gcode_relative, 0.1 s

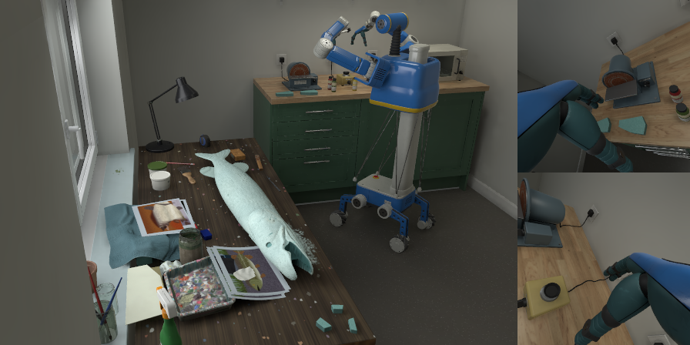R 524 -336 450, 0 0 -100, 100 0 0, 96, tips 15 -12 123, 21 106 124, 4 106 125. L 482 112 457, 0 0 -100, -100 0 0, 96, tips 15 12 123, 21 -106 124, 4 -106 125. Base. Camera -1429 2859 1072, 62 -67 -41, -73 -68 0

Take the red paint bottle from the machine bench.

T1 G91 G1 X0.0 Y0.4 Z0.3
T1 M100 (thumb) 0.0 1.0 0.0
T1 M100 (index) 0.0 -1.0 0.0
T1 M100 (middle) 0.0 -1.0 0.0
T2 G91 G1 X-0.2 Y0.5 Z-0.3
